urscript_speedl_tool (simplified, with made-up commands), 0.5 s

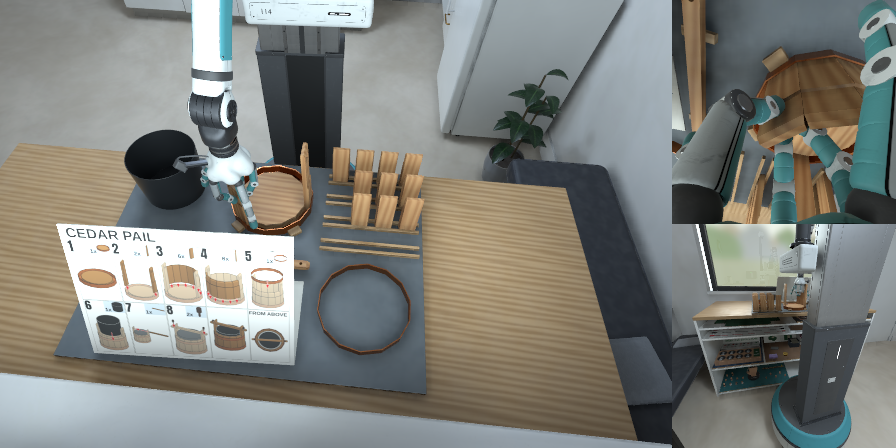R -218 750 584, 0 100 -3, 68 2 73, 7, tips 0 -13 146, 89 -29 145, 7 9 146, -7 9 147, -89 -29 145. Base. Camera 1704, 1 83 56, 100 -2 0

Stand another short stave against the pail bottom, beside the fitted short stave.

speedl(in_tool([-0.001, 0.000, -0.008, 0.00, 0.00, 0.00]), a=5)
rq_move(234)
set_thumb([0.000, -0.033, 0.016])
set_index([0.000, 0.000, 0.000])
set_middle([0.014, 0.023, 0.011])
set_ring([-0.015, 0.029, 0.014])
set_little([0.000, 0.000, 0.000])
set_base([0.000, 0.000, 0.000])
